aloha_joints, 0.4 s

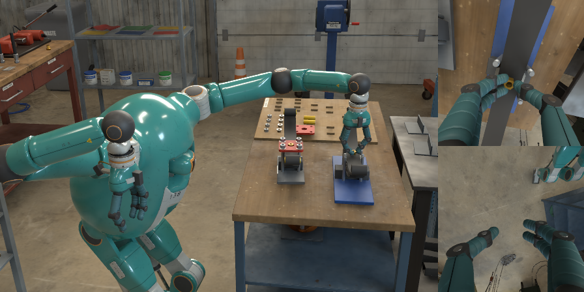R joints 115 136 -63 122 121 -108 -71, 267 -460 233, 0 0 -100, 0 100 0, 40, tips 0 -29 145, 12 28 146, -12 28 146. L joints 113 67 -73 62 -84 97 48, 632 350 120, 0 0 -100, 89 46 0, 7, tips 0 12 145, 12 -12 146, -12 -12 146. Torso joints 383. Base. Camera 917 -1311 886, -40 82 -41, 91 42 -4
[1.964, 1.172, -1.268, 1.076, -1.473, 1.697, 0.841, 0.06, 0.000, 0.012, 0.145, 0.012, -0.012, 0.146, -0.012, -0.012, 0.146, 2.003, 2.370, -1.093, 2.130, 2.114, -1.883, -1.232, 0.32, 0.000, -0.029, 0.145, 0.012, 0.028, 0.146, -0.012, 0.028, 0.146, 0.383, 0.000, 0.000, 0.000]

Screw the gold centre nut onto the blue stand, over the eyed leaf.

[1.963, 1.176, -1.267, 1.085, -1.469, 1.699, 0.000, 0.00, 0.000, -0.002, 0.139, 0.012, -0.002, 0.142, -0.012, -0.002, 0.142, 2.004, 2.371, -1.092, 2.131, 2.115, -1.884, -1.231, 0.32, 0.000, -0.029, 0.145, 0.012, 0.028, 0.146, -0.012, 0.027, 0.146, 0.383, 0.000, 0.000, 0.000]
